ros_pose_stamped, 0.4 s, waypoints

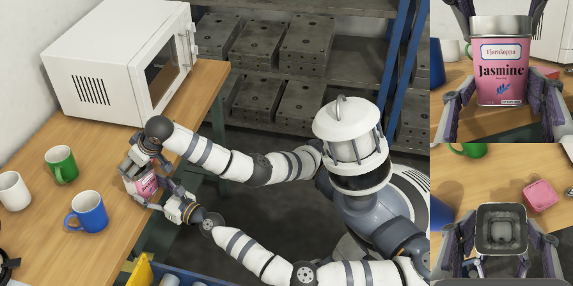R 590 -374 111, 27 -51 -82, -88 -47 0, 73. L 577 -350 30, 47 -88 5, -88 -47 0, 73. Camera 693 487 920, -28 -69 -67, -89 44 -8
right_pose: {position: {x: 0.5895, y: -0.3736, z: 0.1112}, orientation: {x: 0.817, y: -0.492, z: 0.257, w: 0.154}}
right_gripper: {position: 0.0733}
left_pose: {position: {x: 0.5766, y: -0.3502, z: 0.0305}, orientation: {x: 0.591, y: -0.355, z: 0.621, w: 0.373}}
left_gripper: {position: 0.0732}

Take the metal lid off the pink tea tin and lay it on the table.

right_pose: {position: {x: 0.5904, y: -0.3735, z: 0.1104}, orientation: {x: 0.817, y: -0.490, z: 0.261, w: 0.153}}
right_gripper: {position: 0.0575}
left_pose: {position: {x: 0.5758, y: -0.3506, z: 0.0305}, orientation: {x: 0.590, y: -0.356, z: 0.620, w: 0.375}}
left_gripper: {position: 0.1004}
